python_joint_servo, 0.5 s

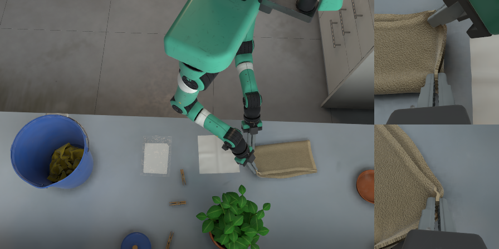R joints 8 -18 104 0 -51 0, 311 -243 38, 58 -8 -81, -14 -99 0, 4. L joints -54 6 81 0 -52 0, 258 -153 37, 34 -46 -82, -81 -59 0, 4. Torso joints 225. Base. Camera 199 -688 1491, -16 32 -93, 89 46 1
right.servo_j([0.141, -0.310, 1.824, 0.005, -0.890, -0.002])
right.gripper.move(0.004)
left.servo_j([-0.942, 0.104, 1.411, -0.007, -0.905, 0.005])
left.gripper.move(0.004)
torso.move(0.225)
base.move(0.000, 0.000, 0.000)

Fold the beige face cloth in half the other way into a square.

right.servo_j([0.033, -0.312, 1.937, -0.081, -0.890, 0.123])
right.gripper.move(0.000)
left.servo_j([-0.841, 0.015, 1.620, 0.059, -0.895, -0.095])
left.gripper.move(0.000)
